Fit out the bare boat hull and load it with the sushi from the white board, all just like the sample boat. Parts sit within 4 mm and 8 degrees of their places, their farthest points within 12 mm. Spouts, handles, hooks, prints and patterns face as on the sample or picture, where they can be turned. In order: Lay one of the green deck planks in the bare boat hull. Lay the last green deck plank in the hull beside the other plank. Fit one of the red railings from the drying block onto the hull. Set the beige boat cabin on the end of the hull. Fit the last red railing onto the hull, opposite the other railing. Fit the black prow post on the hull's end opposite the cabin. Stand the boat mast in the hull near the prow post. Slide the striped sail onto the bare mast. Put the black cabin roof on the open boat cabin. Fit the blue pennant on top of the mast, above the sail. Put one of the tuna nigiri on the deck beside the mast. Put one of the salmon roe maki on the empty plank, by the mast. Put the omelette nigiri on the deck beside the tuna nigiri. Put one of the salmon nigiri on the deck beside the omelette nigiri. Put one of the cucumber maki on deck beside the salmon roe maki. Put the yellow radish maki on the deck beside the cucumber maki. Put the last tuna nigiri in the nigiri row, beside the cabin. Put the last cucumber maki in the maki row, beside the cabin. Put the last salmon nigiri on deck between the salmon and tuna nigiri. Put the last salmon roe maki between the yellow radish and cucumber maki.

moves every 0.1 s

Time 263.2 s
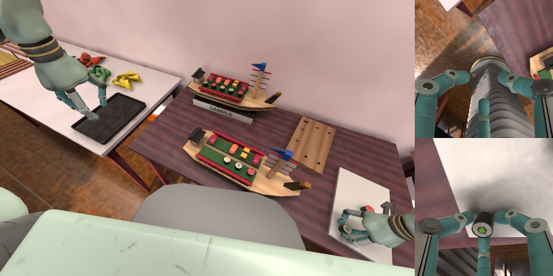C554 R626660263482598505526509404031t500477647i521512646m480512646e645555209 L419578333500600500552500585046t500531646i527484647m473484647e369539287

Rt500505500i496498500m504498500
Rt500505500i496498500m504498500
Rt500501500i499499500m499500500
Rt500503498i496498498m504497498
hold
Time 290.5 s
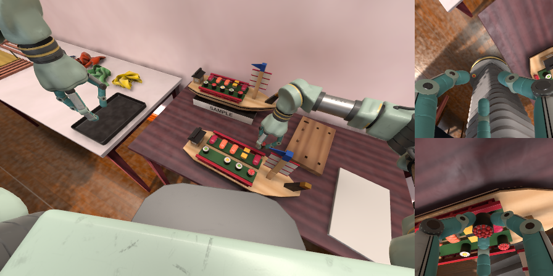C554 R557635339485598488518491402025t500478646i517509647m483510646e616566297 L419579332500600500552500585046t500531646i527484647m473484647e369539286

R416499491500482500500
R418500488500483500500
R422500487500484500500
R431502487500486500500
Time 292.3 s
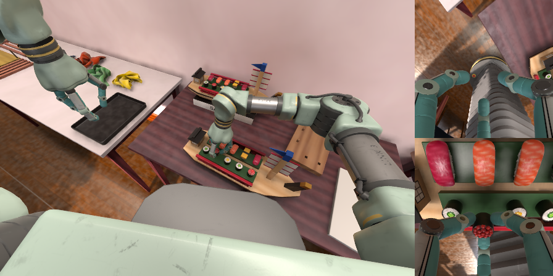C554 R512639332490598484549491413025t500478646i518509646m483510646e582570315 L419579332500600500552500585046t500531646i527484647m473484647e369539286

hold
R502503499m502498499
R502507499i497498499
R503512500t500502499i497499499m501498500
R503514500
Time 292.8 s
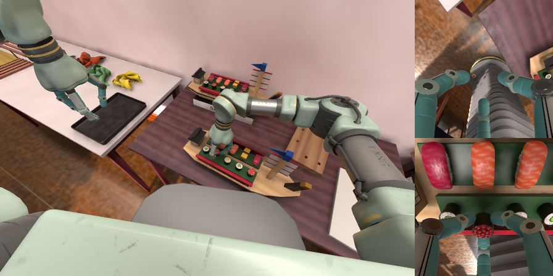C554 R512641332490598484549491413025t500478646i518509646m483510646e582571315 L419579332501600500552500585046t500531646i527484647m473484647e369539286

R502515499i498499499m501499500
R502513499m502499499
R501510499t500502500
R501507499
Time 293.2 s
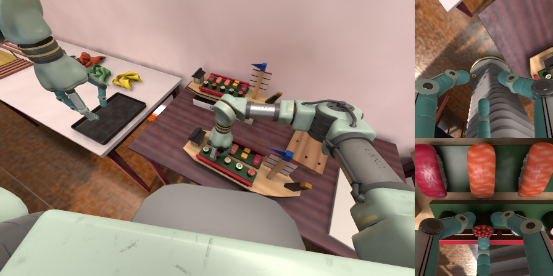C554 R513646333490598484549491413026t500478646i518510646m482510647e582574314 L419579332500600500552500585046t500531646i527484647m473484647e369539286

hold
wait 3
R501498498t500501500i499500500m501500500
R501497498t500499500i501500500m499500500
R501496499t500498500i502501500m498501500
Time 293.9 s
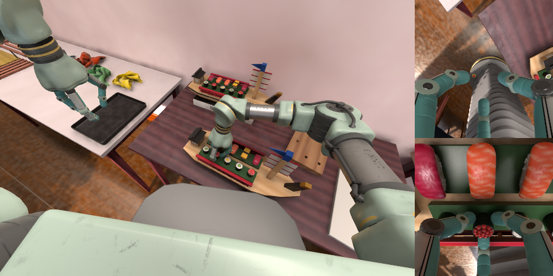C554 R513647333490598484549491413026t500478647i518510647m482510647e582575314 L419579332501600500552500585046t500531646i527484647m473484647e369539286

R501491499499500501500t500496500i503502500m497502500
R501483500t500496500i504502500m496502500
R504469502i503502500
R509455505500500500500m498502500
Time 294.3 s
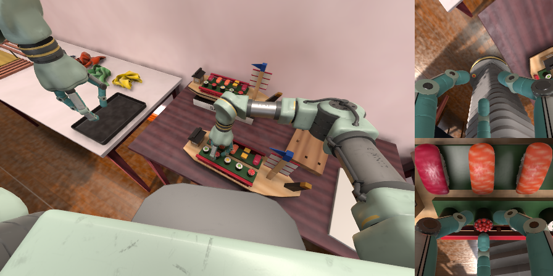C554 R513644333490598484549491413034t500474647i521512647m479512647e583572314 L419579332500600500552500585046t500531646i527484647m473484647e369539286

R517443512i501501500m499501500
R524437517i501501500
R526441519
R525450518
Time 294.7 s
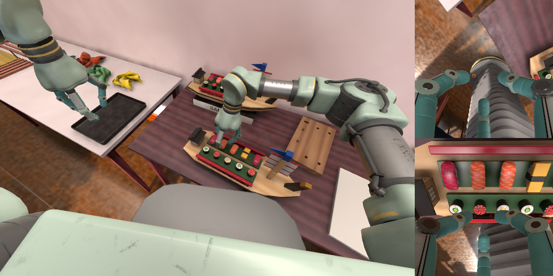C554 R519624338490598484549491413037t500473647i523513647m477513647e588559315 L419579332501600500552500585046t500531646i527484647m473484647e369539286

R519464513
R513476509
R507486504
hold
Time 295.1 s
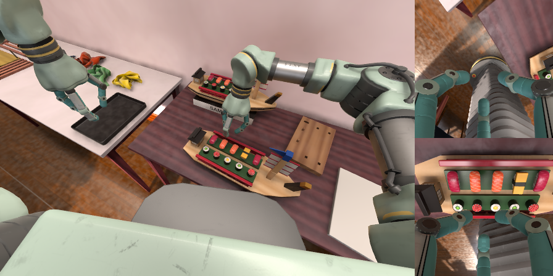C554 R524614342490598484549491413037t500473647i523513647m477513647e590552314 L419579332500600500552500585046t500531646i527484647m473484647e369539286

hold
hold
hold
hold
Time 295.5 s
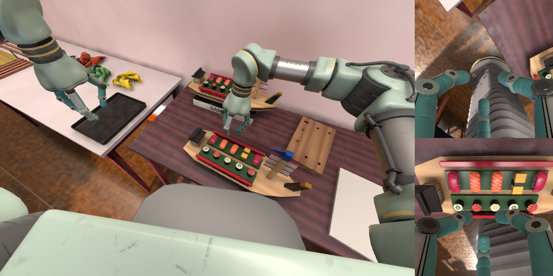C554 R524614342490598484549490413037t500473647i523513647m477513647e590551314 L419579332501600500552500585046t500531646i527484647m473484647e369539286

hold
hold
hold
hold
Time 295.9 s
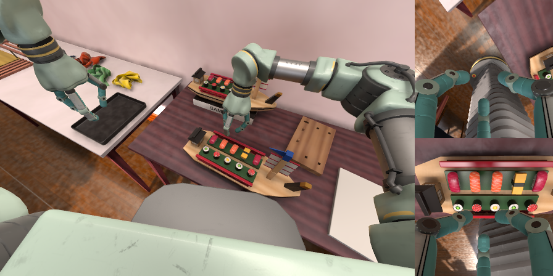C554 R524614342490598484549490413037t500473647i523513647m477513647e590551314 L419579332500600500552500585046t500531646i527484647m473484647e369539286

done
